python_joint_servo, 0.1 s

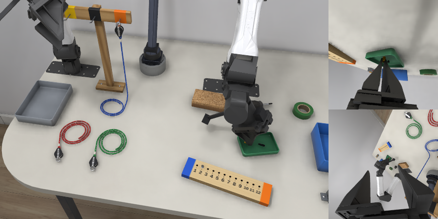R joints 15 -9 73 81 51 -114, 348 -145 348, 26 73 -63, -50 -46 -73, 75. L joints 2 -7 137 37 126 65, 312 357 22, 21 57 -79, -93 38 3, 5. Camera 895 204 767, -66 -12 -74, -17 99 0
right.servo_j([0.256, -0.161, 1.276, 1.421, 0.883, -1.989])
right.gripper.move(0.075)
left.servo_j([0.036, -0.126, 2.393, 0.641, 2.191, 1.135])
left.gripper.move(0.005)

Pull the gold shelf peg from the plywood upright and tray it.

left.servo_j([0.036, -0.123, 2.396, 0.627, 2.191, 1.132])
left.gripper.move(0.020)
